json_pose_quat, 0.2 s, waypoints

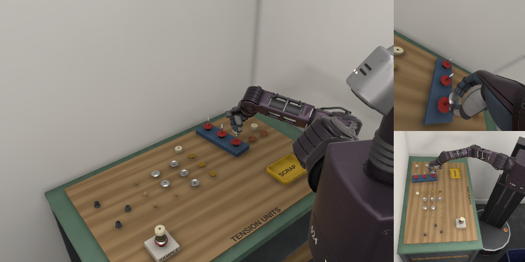R 129 -645 100, 0 -1 -100, 12 -99 1, 23, tips 13 21 104, 20 56 105, 5 56 105, -8 36 47, -18 35 43. Base. Camera 377 370 837, -8 -81 -58, -99 12 -2
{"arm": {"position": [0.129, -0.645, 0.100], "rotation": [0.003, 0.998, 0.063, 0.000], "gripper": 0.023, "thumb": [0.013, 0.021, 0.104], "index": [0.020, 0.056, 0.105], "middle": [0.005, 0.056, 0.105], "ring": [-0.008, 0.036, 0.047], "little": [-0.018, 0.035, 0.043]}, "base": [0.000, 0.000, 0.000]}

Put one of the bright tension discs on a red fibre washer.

{"arm": {"position": [0.128, -0.646, 0.097], "gripper": 0.008, "thumb": [0.015, 0.032, 0.101], "index": [0.019, 0.050, 0.103], "middle": [0.005, 0.052, 0.103], "ring": [-0.008, 0.035, 0.047], "little": [-0.018, 0.034, 0.043]}}
